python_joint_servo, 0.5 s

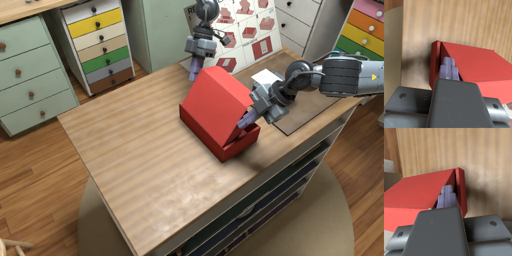R joints 68 39 -99 100 -32 -31 133, 539 -88 158, 48 33 -82, 7 -94 -34, 0. L joints 25 36 -37 99 -53 -40 99, 542 148 159, 47 -33 -82, -8 -94 34, 0. Torso joints 776. Base. Camera 972 489 787, -37 -51 -78, -81 59 0
right.servo_j([1.184, 0.689, -1.726, 1.750, -0.558, -0.533, 2.317])
right.gripper.move(0.000)
left.servo_j([0.431, 0.626, -0.637, 1.727, -0.919, -0.700, 1.731])
left.gripper.move(0.000)
torso.move(0.776)
base.move(0.000, 0.000, 0.000)

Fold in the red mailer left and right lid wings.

right.servo_j([1.071, 0.696, -1.852, 1.768, -0.178, -0.656, 2.072])
left.servo_j([0.251, 0.684, -0.725, 1.774, -0.478, -0.646, 1.425])
torso.move(0.774)
